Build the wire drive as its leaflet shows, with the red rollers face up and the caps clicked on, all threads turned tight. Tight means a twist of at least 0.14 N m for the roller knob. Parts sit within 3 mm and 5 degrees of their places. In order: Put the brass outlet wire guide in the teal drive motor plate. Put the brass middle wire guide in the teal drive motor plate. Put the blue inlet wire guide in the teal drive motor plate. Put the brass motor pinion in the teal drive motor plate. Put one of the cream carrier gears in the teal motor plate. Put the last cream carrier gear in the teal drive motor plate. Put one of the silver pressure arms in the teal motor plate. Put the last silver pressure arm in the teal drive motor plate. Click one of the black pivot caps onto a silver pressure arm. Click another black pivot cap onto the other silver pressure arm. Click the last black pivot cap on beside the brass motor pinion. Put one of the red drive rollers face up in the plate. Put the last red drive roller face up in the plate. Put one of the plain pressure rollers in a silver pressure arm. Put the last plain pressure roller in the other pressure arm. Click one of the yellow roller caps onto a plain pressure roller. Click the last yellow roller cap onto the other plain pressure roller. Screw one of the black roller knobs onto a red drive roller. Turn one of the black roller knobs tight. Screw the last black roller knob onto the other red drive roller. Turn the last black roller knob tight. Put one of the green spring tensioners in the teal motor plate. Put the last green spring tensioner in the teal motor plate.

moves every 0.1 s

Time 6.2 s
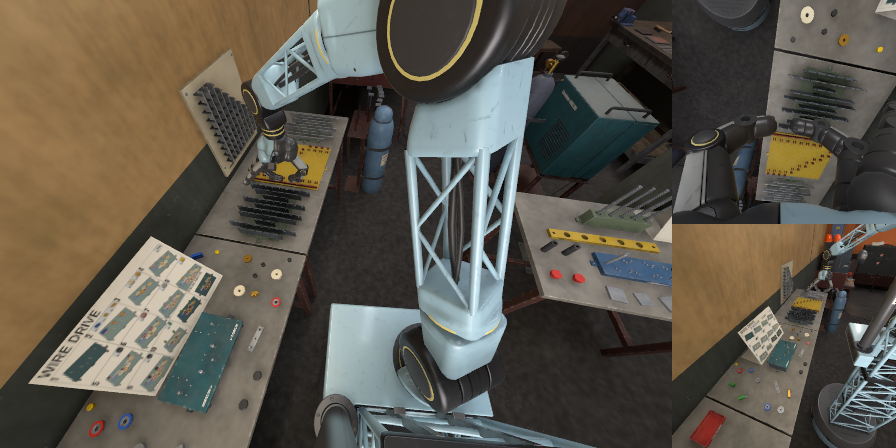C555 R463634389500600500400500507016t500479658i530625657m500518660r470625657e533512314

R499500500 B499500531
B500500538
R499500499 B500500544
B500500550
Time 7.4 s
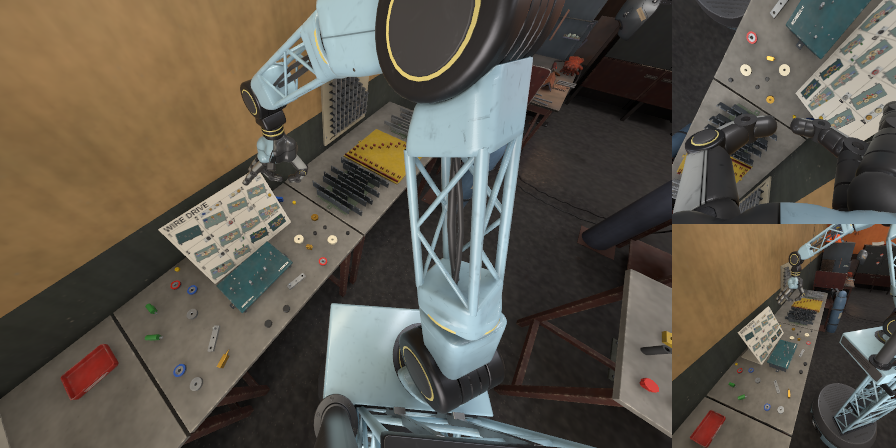C555 R462635389500600500400500507016t500479658i530625657m500518660r470625657e533513314

B500500583
B500500583
B500500582
B500500580
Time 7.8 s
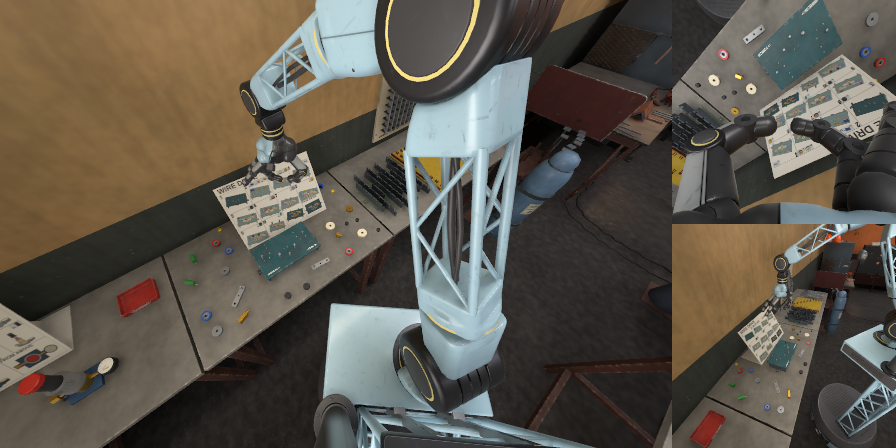C555 R462635389500600500400500507016t500479658i530625657m500518660r470625657e533513314

B500500578
R501499500 B500500576
B500500573
B500500569
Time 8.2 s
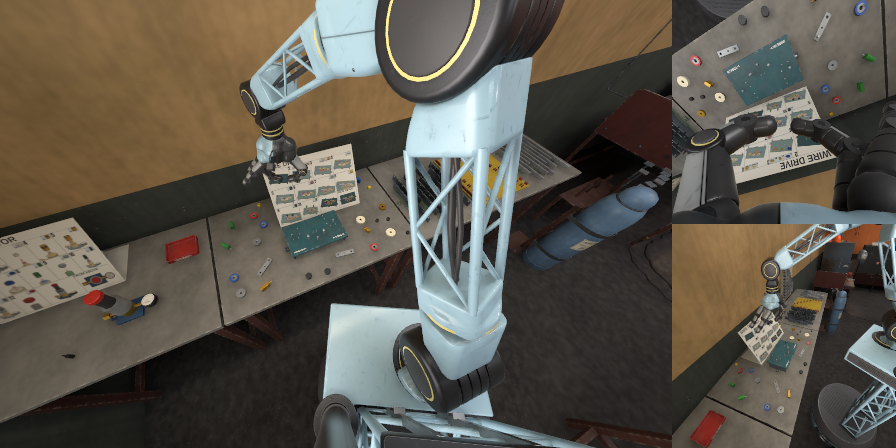C555 R462634389500600500400500507016t500479658i530625657m500518660r470625657e533513314

R501500500 B500500564
B500500559
B500500553
R501500500 B500500547
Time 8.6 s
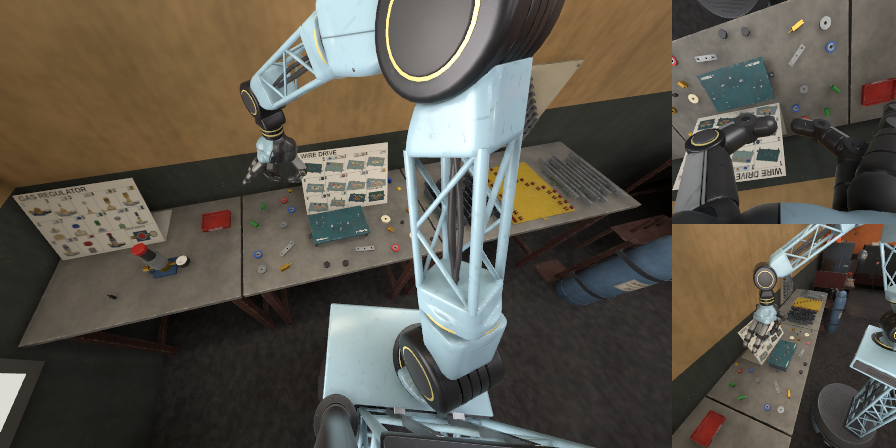C555 R462634389500600500400500507016t500479658i530625657m500518660r470625657e533513314

B500500540
R501500501 B500500534
B500500527
R501500501 B500500519
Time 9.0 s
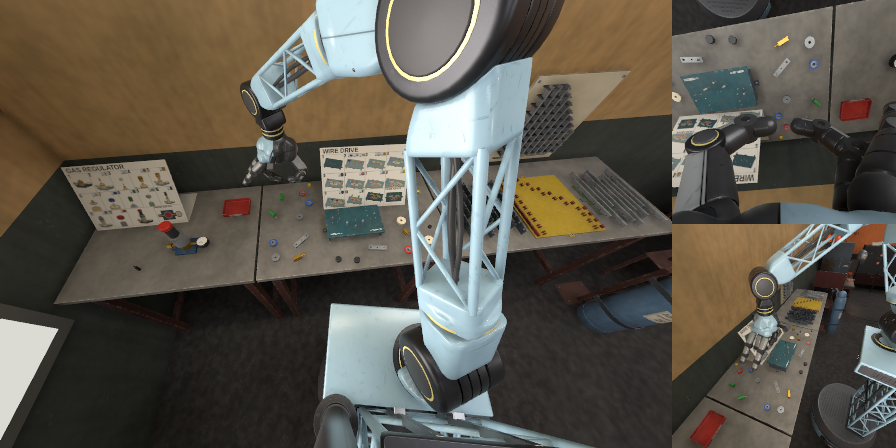C555 R463635389500600500400500507016t500479658i530625657m500518660r470625657e533513314

B500500511
R502499501
hold
R501500500
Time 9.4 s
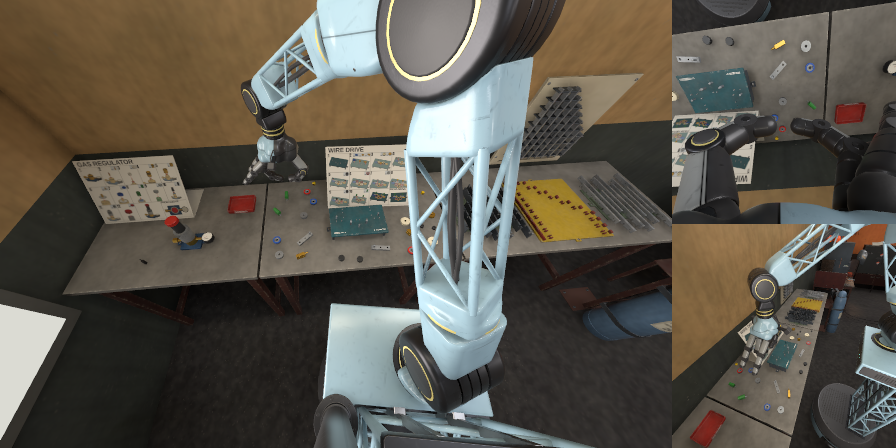C555 R463634389500600500400500507016t500479658i530625657m500518660r470625657e533513314

hold
hold
hold
R501509496500502500500m500499500
R501520492500504500500t500502499i500498502m500496498r500498502
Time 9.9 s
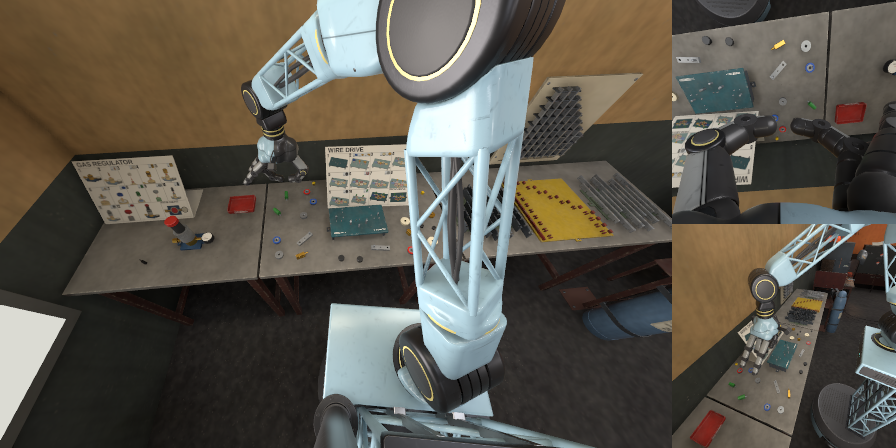C555 R463636389500600500400500508016t500479658i530625657m500518660r470625657e533513314

R502534487500509500500t500502500i500500501m500499500r500500501
R503544483500514500500t500502499i500499501m500498499r500499501
R503551480500519500500t500501500i500500499m500501501r500500499
R503553480500523500500i500501499r500501499
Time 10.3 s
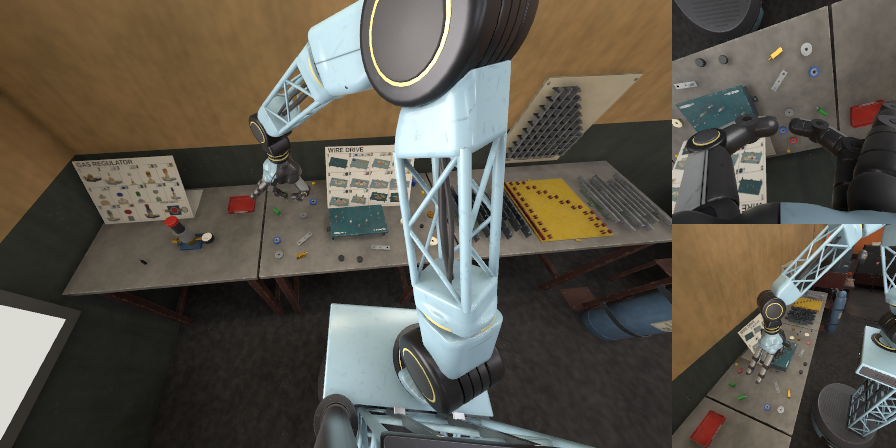C555 R464653382500600500404500526012t500481657i530622659m500516659r470622659e529515316

R503552480501525500500i500504496r500504496
R503551480501526500500
R503551479500526501500i500504496r500504496
R503552480500526501500
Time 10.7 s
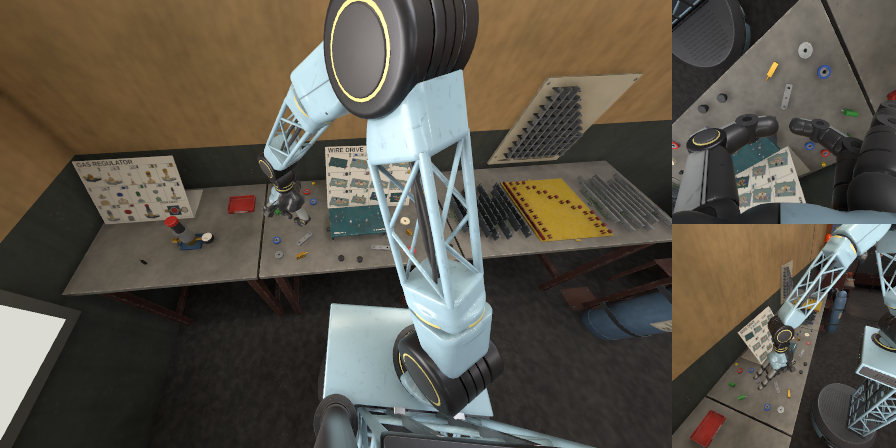C555 R465672375501600500417500556013t500481658i530622659m500517660r470622659e520520320

R504552480500525500500
R503552480501523500500
R503549482501520500500
R503545485500516500500
